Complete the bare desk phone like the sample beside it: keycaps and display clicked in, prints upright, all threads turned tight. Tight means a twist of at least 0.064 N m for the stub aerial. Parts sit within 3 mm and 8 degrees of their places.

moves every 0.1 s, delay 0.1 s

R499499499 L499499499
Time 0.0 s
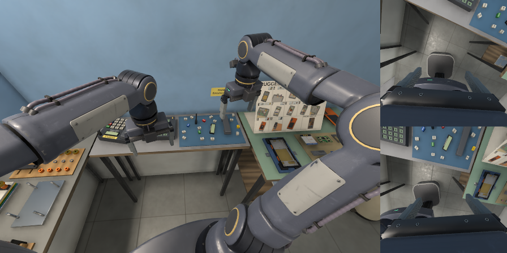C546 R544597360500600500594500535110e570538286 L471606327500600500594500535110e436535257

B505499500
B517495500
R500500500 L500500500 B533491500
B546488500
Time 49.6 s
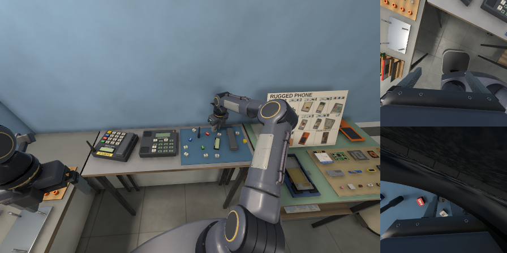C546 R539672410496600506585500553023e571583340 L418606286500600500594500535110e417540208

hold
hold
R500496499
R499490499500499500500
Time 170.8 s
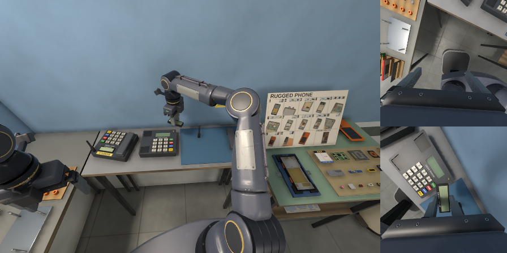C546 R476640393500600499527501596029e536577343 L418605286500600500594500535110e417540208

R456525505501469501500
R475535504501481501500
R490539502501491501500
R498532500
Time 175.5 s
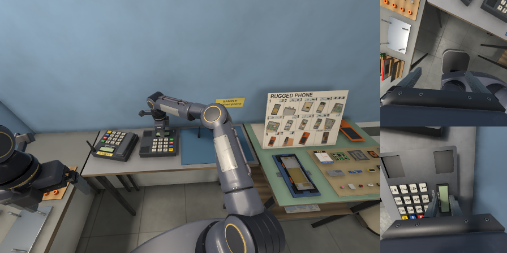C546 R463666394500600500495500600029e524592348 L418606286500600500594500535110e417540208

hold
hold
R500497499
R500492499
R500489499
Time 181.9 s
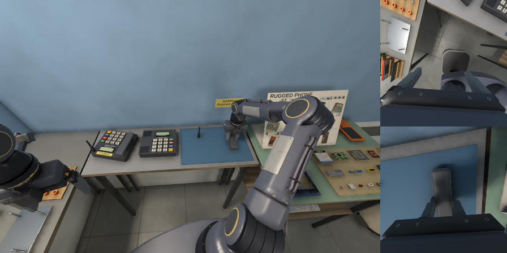C546 R560670390500600500600500500037e580570327 L418605286500600500594500535110e417540208

R469456497e489480491
R451450496500499500500e483480494
R437453494e476483499
R430467493500499500500e472490506
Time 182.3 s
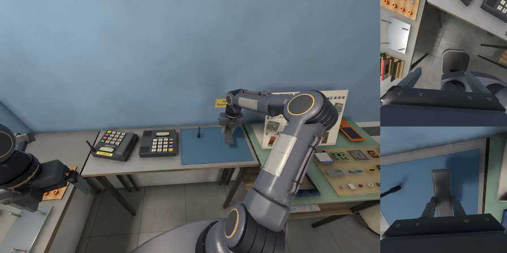C546 R545653390500600500600500501037e573562325 L418605286500600500594500535110e417540208

R429482494e470498513
R428493494500499500500e468504518
R428498494
R428499494
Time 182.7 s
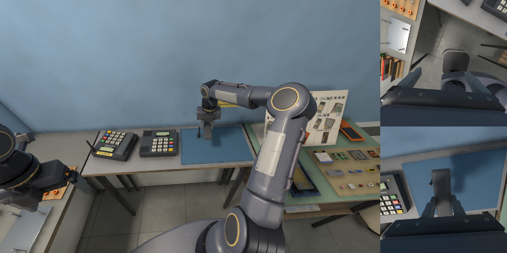C546 R515647387501600500600500502037e560562331 L418605286500600500594500535110e417540208

R429499494500499501500
R431499494
R430499494e453516514
R428499493501499500500e449519512
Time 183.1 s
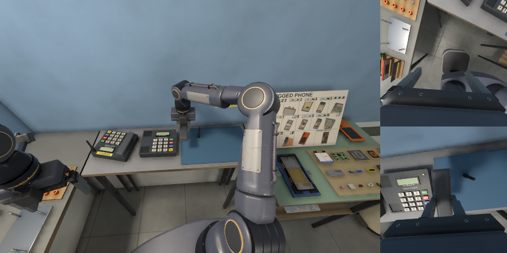C546 R486646385500600499600500503037e541567338 L418605286500600500594500535110e417540208

R430499493
R430499494
R435500495500499501500
R445503495
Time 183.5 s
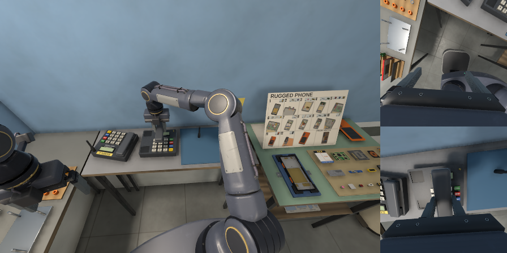C546 R456646383500600500600500503037e517576339 L418605286500600500594500535110e417540208

R460509496
R480519498501500500500
R493527499
R500524500
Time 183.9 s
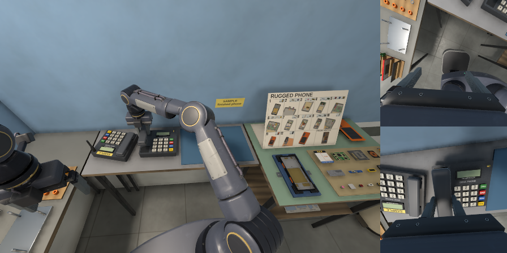C546 R442652382501600500600499504037e506584339 L418605286500600500594500535110e418540208

R502516500
R502506500
hold
hold
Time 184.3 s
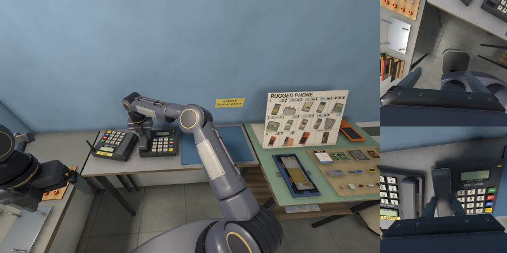C546 R442659382500600500600500504037e506586339 L418605286500600500594500535110e417540208

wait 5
R502503500
R502509500
R502512499e501509505
R501510499
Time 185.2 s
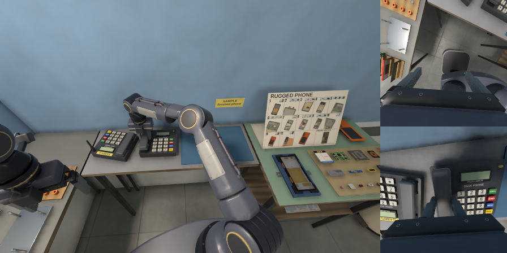C546 R442661382500600500600500504037e506587340 L418605286500600500594500535110e417540208

R501507499
R501505499
R501504499
R501502500
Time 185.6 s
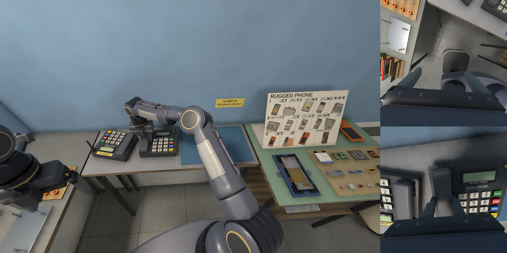C546 R442665382500600500600500504037e507589341 L418606286500600500594500535110e417540208

hold
hold
R501499499
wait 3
R501499499500500500510
R501499499500500500509
hold
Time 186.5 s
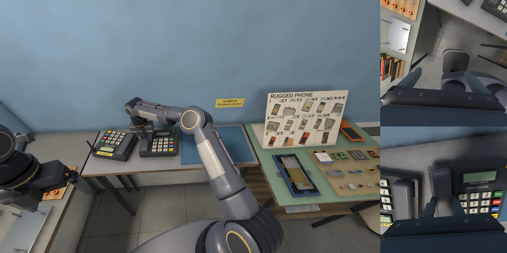C546 R442665382500600500600500504037e507589341 L418605286500600500594500535110e417540208

hold
hold
hold
R501498500
R501493500
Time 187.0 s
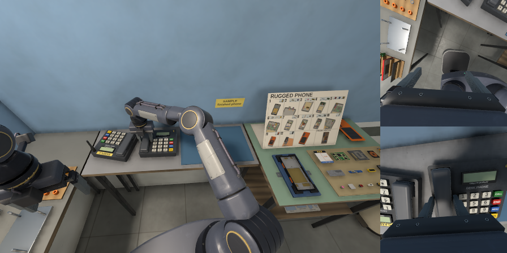C546 R442665382500600500600500504046e506589341 L418606286500600500594500535110e417540208

R501483499
R501468499
R507460500500496500500
R520468503500490500500
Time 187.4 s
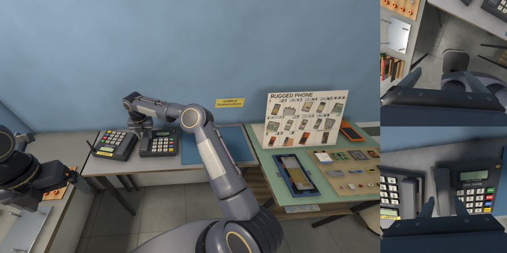C546 R443653382500600500600500507046e508584339 L418606286500600500594500535110e417540208

R536481507500483500500
R553491510500475500500
R566497512500468500500e558486509
R570499512500465500500e560490506
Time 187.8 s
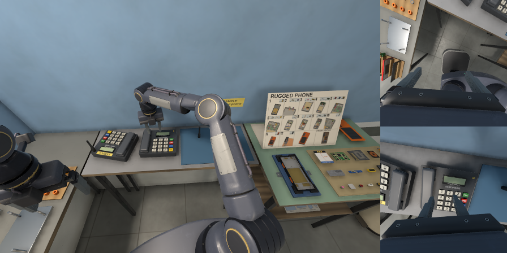C546 R463648386500600500592500540046e526576342 L418606286500600500594500535110e417540208

R570499513500465500500e557493502
R569499513500465500500
R569500513500465500500
R568500512500465500500
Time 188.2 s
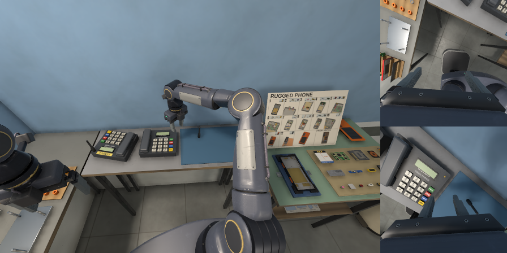C546 R491648392499600501561500579046e549573341 L418605286500600500594500535110e417540208

R564499511500468499500
R550499508500475499500e531503494
R533499505500483499500
R517500503500490500500
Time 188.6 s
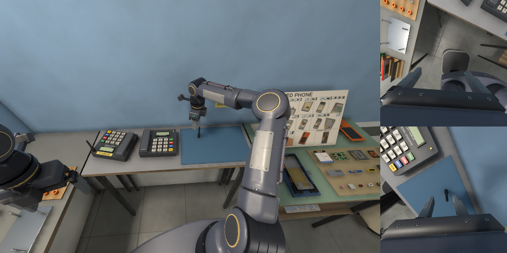C546 R513648396500600500528500596046e563573338 L418605286500600500594500535110e417540208

R505501501
R501504499
R500506499
hold
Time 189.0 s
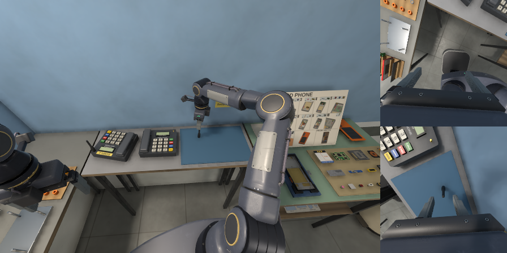C546 R514650396500600500525500597046e564573338 L418605286500600500594500535110e417540208

hold
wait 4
R499499499
hold
hold
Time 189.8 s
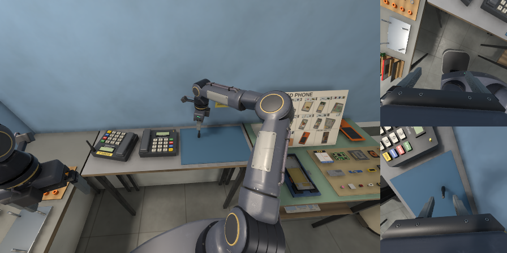C546 R514650396500600500525500597046e564574338 L418605286500600500594500535110e417540208

hold
R500505499
R500511499
R500520499
R501527499
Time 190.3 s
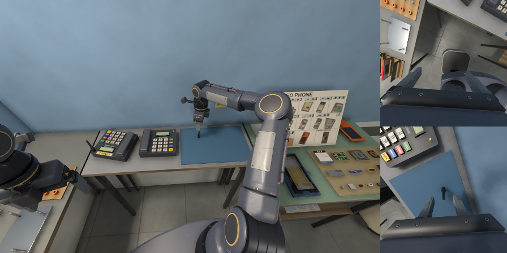C546 R514653396500600500525500597046e563575339 L418605286500600500594500535110e417540208

R501531499
R500531498
R500525499
R500519499
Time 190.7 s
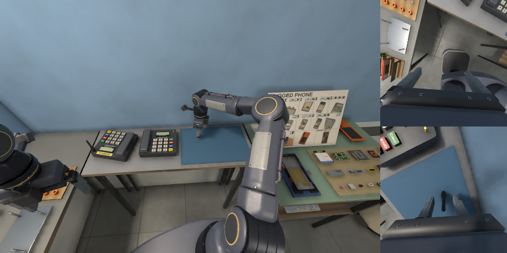C546 R514666396500600500525500597046e563581342 L418605286500600500594500535110e417540208

R501511499500500500500
R501506499
hold
hold
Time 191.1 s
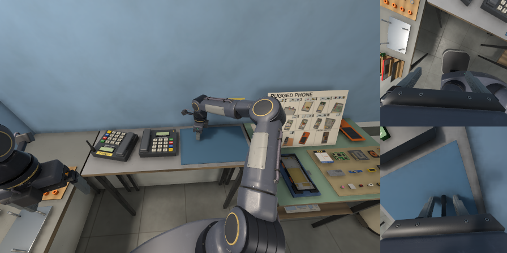C546 R514671396500600500525500597046e563582343 L418605286500600500594500535110e417540208

R500499499
hold
R500499499500500500464
hold
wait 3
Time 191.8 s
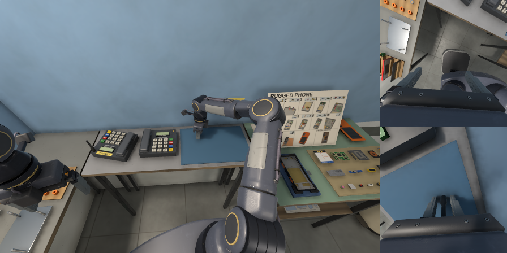C546 R514671396500600500525500597018e563582343 L418605286500600500594500535110e417540208

hold
R500498499
R500494499e502501500
R497487499500498500500
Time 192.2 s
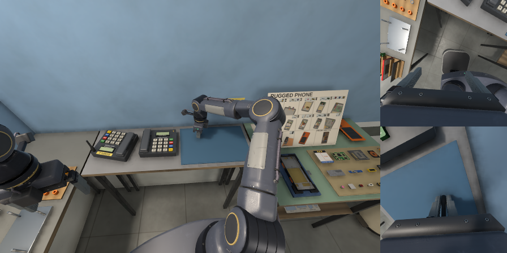C546 R514670396500600500525500597015e563582342 L418605286500600500594500535110e417540208

R489474501500493500500
R476463502500485500500
R459465503500475500500
R445474505500466500500
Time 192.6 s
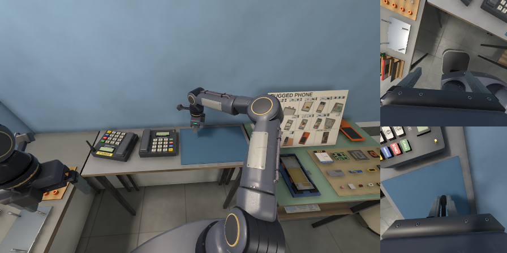C546 R504658397500600500504500600015e557580343 L418605286500600500594500535110e417540208

R438486506500462500500
R443495506501464500500
R455499504501471500500e462518508
R470499502501480500500e474514505
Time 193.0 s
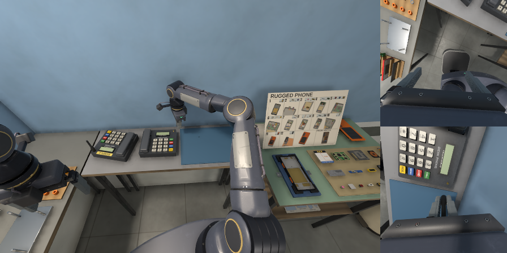C546 R481654400500600500455501589015e539586347 L418605286500600500594500535110e417540208

R486500501501490500500
R496501500
R500503500
R501505499
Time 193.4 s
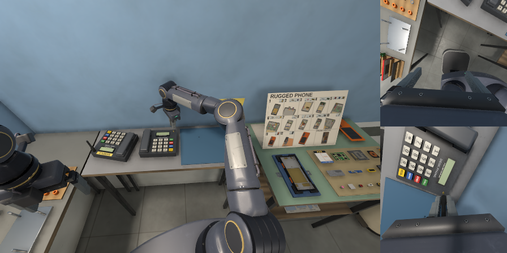C546 R477655400500600500448500585015e535589348 L418606286500600500594500535110e417540208

R501504499
R501502499
hold
hold
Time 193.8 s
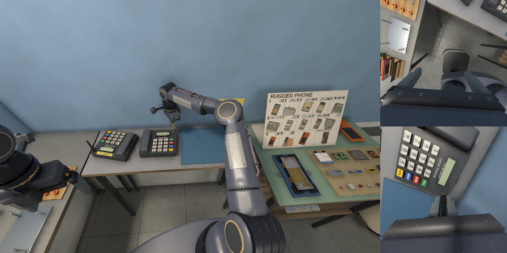C546 R477657400500600500448500585015e535589348 L418606286500600500594500535110e417540208

hold
hold
hold
R501499499
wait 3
R500504499
R500509499
R501511499
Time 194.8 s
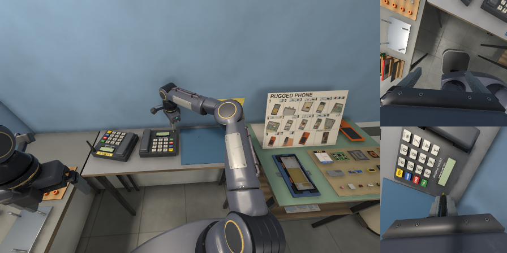C546 R477659400500600500448500585015e535590349 L418606286500600500594500535110e417540208

R501509499
R500506499
R500505499
R501504499
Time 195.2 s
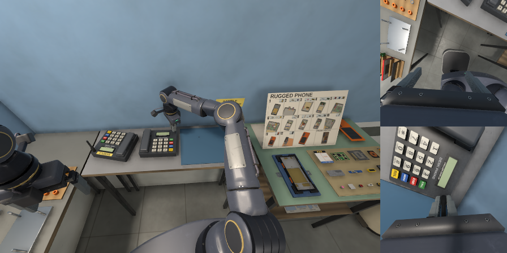C546 R477662400500600500448500585015e535591349 L418606286500600500594500535110e417540208

R501503499
hold
hold
R501501500500510500500
R501501500500522500500
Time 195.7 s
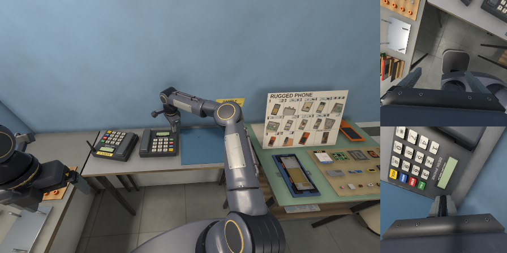C546 R477663400500600500452500588015e535591349 L418606286500600500594500535110e417540208

R501501499500537500500
R501501499500548500500e498498499
R501501499500554500500
R501501499500555500500
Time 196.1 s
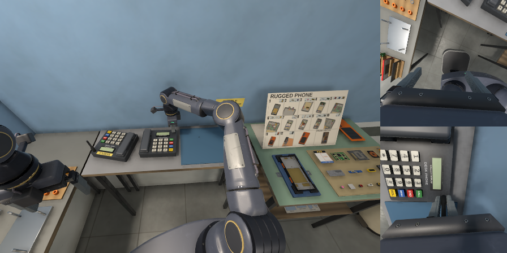C546 R477663400500600500503500600015e534590349 L418606286500600500594500535110e417540208

R501501499500556500500
R501501499500556500500e497496498
R501501499500555500500
R501501499500555500500
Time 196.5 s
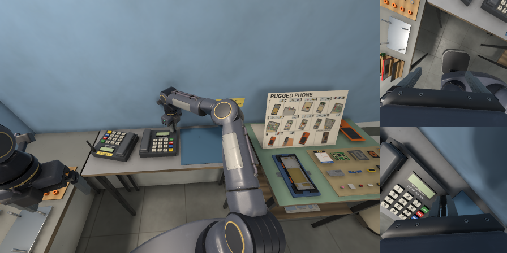C546 R477663400500600500573500569015e533587348 L418606286500600500594500535110e417540208

R501501498500557500500
R500501498500556500500e496497498
R500501498500556500500
R500500498500555500500
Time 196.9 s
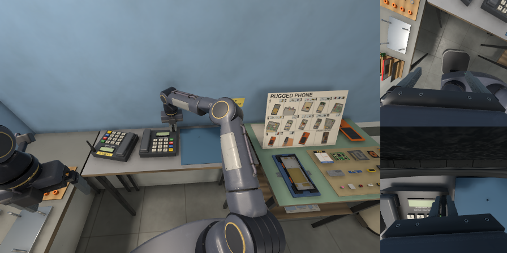C546 R477663400500600500600500496015e531585346 L418606286500600500594500535110e417540208

R500500498500556500500
R500500498500555500500
R500500498500556500500e495497498
R500500498500555500500
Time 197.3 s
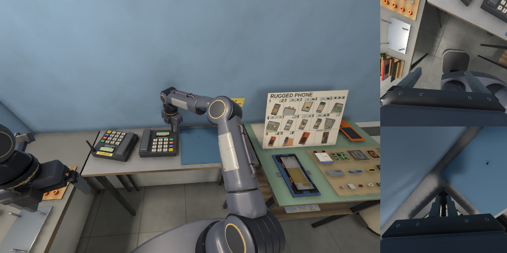C546 R477663400500600500567500426015e529582345 L418605286500600500594500535110e417540208

R499500499500556501500
R499500499500553500500
R499500499500543500500
R499500499500531500500
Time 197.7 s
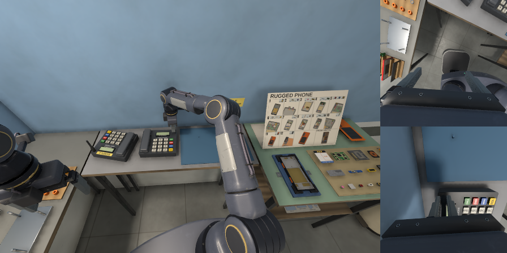C546 R477663400501600500496500400015e526580344 L418605286500600500594500535110e417540208

R499500499500516501500
hold
hold
R500499499500500500500
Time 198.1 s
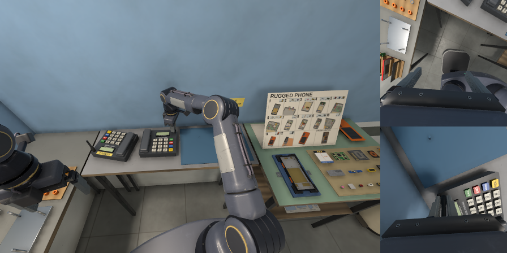C546 R477663400500600500475500403015e525579343 L418605286500600500594500535110e417540208

hold
hold
hold
R500499499500500500500
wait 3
R500499499500500500510
R500499499500500500508
hold
hold
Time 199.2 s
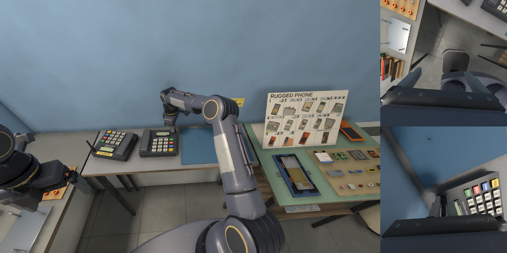C546 R477663400501600500475500403024e525579343 L418605286500600500594500535110e417540208

hold
R501500500500493501500
R501500500501483501500
R500500499501469500500
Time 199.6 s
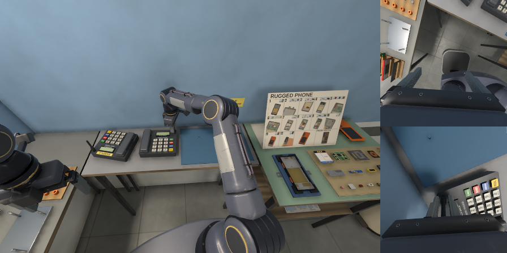C546 R477663400500600500481500402023e526579343 L418605286500600500594500535110e417540208

R500499499500456500500
R500500499500449500500
R501500499500446500500
R501500499500445500500e507509505
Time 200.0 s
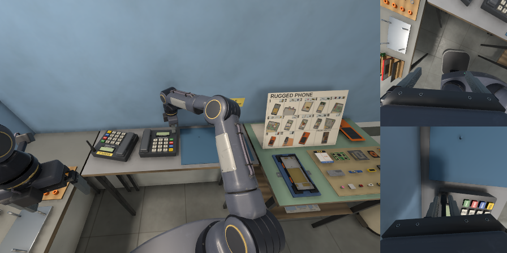C546 R477663400500600500544500410023e528581344 L418605286500600500594500535110e417540208

R501499499500445500500
R501499499500445500500
R501499499500445500500
R500500499500445500500e505508504
